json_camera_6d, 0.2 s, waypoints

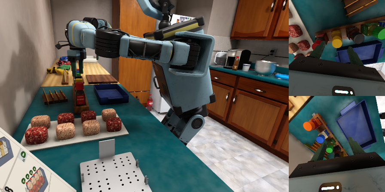R -354 -256 1064, -10 94 34, 99 7 9, 72. L -358 -125 864, -7 94 33, 4 -33 94, 72. Base. Camera 378, 7 -94 -32
{"right": {"position": [-0.354, -0.256, 1.064], "rotation": [-0.060, -0.346, 0.936, 0.994, 0.070, 0.089], "gripper": 0.072}, "left": {"position": [-0.358, -0.125, 0.864], "rotation": [-0.997, -0.076, 0.013, 0.037, -0.327, 0.944], "gripper": 0.072}, "base": [0.000, 0.000, 0.000]}

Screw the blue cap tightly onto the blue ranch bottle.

{"right": {"position": [-0.348, -0.256, 1.064], "rotation": [-0.060, -0.346, 0.936, 0.994, 0.063, 0.087], "gripper": 0.072}, "left": {"position": [-0.358, -0.125, 0.864], "rotation": [-0.997, -0.076, 0.012, 0.037, -0.327, 0.944], "gripper": 0.072}, "base": [0.000, 0.000, 0.000]}
